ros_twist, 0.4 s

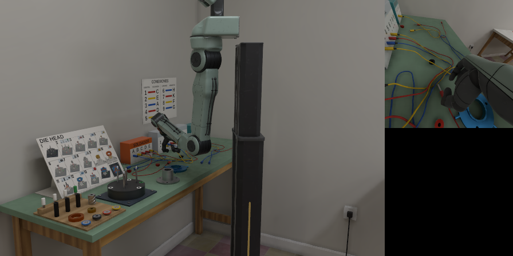R 274 -413 71, 22 -29 -93, -92 -39 -9, 13, tips 22 34 129, 23 79 130, 8 53 89, -13 48 79. Base. Camera 132 1633 586, 1 -98 -18, -100 -1 0

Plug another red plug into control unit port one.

twist: {linear: {x: -0.004, y: 0.053, z: -0.052}, angular: {x: 0.01, y: -0.04, z: -0.05}}
gripper: {position: 0.013}
thumb: {thumb_x: 0.000, thumb_y: 0.000, thumb_z: 0.000}
index: {index_x: 0.000, index_y: 0.000, index_z: 0.000}
middle: {middle_x: 0.000, middle_y: 0.000, middle_z: 0.000}
ring: {ring_x: 0.000, ring_y: 0.000, ring_z: 0.000}
cmd_vel: {linear: {x: 0.000, y: 0.000}, angular: {z: 0.000}}
